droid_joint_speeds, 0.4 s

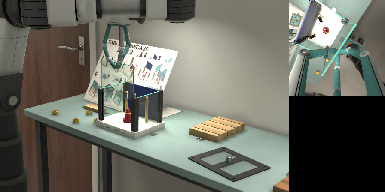R joints 93 50 -86 116 -83 96 66, 392 -141 254, -6 0 -100, -100 -1 6, 0, tips 0 -7 198, 3 3 199, -4 3 199. Torso joints 454. Base. Camera -795 -1332 637, 72 64 -28, 67 -74 1

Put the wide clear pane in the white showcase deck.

[-0.23, 0.01, -0.11, 0.02, -0.26, -0.19, -0.02, 0.76, 0.000, 0.000, 0.000, 0.000, 0.000, 0.000, 0.000, 0.000, 0.000, 0.000, 0.000, 0.000, 0.000]
